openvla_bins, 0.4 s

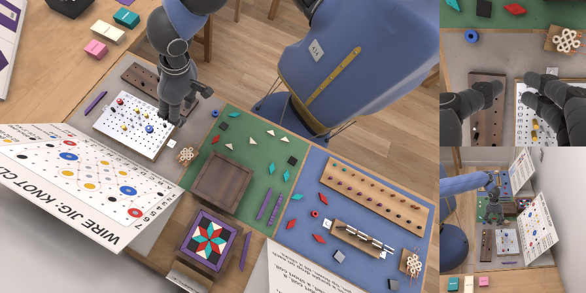R -103 -102 616, -8 34 94, -51 79 -33, 25, tips 0 -24 177, 15 23 178, -15 23 178. Base. Camera 634, 6 -34 -94

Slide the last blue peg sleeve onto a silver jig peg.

191 113 153 127 131 135 42 128 128 128 128 128 128 128 128 128 128 128 128
